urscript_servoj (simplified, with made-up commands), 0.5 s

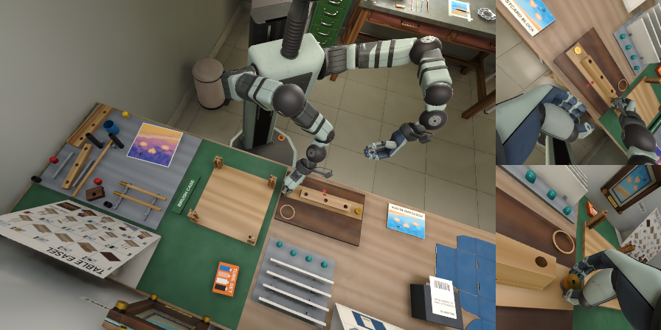R joints 127 -11 43 103 70 -19 73, 462 -112 47, 0 0 -100, 39 -92 0, 20, tips 11 22 105, 20 55 106, 5 54 105, -8 34 50. L joints 130 50 64 94 55 -52 33, 475 141 244, -32 -91 -27, -39 -14 91, 20, tips 12 -23 105, 18 -55 105, 3 -55 105, -10 -56 102. Torso joints 647. Base. Camera 687 -414 962, -38 17 -91, 34 94 3
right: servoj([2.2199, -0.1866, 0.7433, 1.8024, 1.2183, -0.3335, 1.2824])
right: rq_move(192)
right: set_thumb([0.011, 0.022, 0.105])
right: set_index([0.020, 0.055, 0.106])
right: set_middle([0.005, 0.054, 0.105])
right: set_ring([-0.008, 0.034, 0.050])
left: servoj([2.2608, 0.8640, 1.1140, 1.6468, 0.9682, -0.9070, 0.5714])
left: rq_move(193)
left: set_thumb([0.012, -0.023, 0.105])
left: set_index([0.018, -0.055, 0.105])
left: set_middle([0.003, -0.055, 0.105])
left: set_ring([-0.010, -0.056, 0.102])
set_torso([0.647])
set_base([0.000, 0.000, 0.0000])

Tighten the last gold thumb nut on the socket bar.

right: servoj([2.3194, -0.0707, 0.7002, 2.0803, 1.0011, 0.0743, 0.9238])
right: rq_move(162)
right: set_thumb([0.012, 0.016, 0.105])
right: set_index([0.020, 0.061, 0.106])
right: set_middle([0.005, 0.060, 0.105])
right: set_ring([-0.008, 0.034, 0.052])
left: servoj([2.2607, 0.8635, 1.1147, 1.6474, 0.9678, -0.9066, 0.5723])
left: rq_move(194)
left: set_index([0.018, -0.056, 0.105])
set_base([0.000, 0.000, 0.0001])
